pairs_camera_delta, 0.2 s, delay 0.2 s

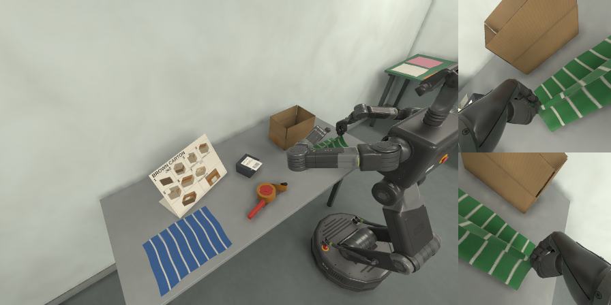R 767 -123 1511, 18 83 53, -48 -40 78, 0, tips 14 47 121, 18 58 126, 3 55 124, -12 50 122, -28 52 109. L 485 9 1402, 17 84 52, 48 39 -79, 0, tips 15 -49 121, 22 -57 127, 3 -52 125, -12 -48 122, -28 -50 109. Base. Camera 1876, -8 -74 -67

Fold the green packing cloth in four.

R: position x=-13 y=-5 z=+31 rotation rx=-2.0 ry=+1.0 rz=-0.8 thumb thumb_x=+4 thumb_y=+24 thumb_z=-13 index index_x=+1 index_y=-20 index_z=-8 middle middle_x=+1 middle_y=-8 middle_z=-4 ring ring_x=+0 ring_y=+0 ring_z=+0 little little_x=+0 little_y=+0 little_z=+0 | L: position x=-13 y=-6 z=+32 rotation rx=-1.7 ry=+0.7 rz=-0.6 thumb thumb_x=+6 thumb_y=-23 thumb_z=-14 index index_x=-3 index_y=+23 index_z=-10 middle middle_x=+1 middle_y=+8 middle_z=-5 ring ring_x=+0 ring_y=+0 ring_z=+0 little little_x=+0 little_y=+0 little_z=+0 | base forward=+0 left=+0 turn_left=+0.0
